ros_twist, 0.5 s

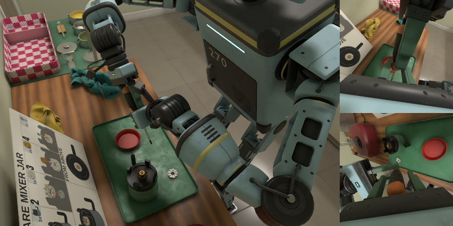R 422 -48 239, -8 61 -79, 11 -78 -61, 60. L 423 -29 214, 12 -75 -65, -99 -15 -1, 26. Base. Camera 638 496 821, -36 -57 -73, -86 52 2

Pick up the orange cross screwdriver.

right_twist: {linear: {x: 0.000, y: -0.002, z: -0.002}, angular: {x: 0.00, y: 0.00, z: 0.00}}
right_gripper: {position: 0.000}
left_twist: {linear: {x: 0.000, y: 0.000, z: 0.000}, angular: {x: 0.00, y: 0.00, z: 0.00}}
left_gripper: {position: 0.000}
cmd_vel: {linear: {x: 0.000, y: 0.000}, angular: {z: 0.000}}
